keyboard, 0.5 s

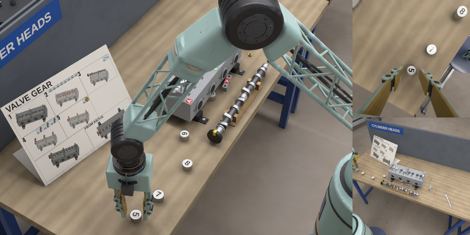R -127 1382 871, 0 100 0, 99 0 -12, 55. Camera 1438, 0 74 67, 100 0 0

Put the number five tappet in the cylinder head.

> f13 x40
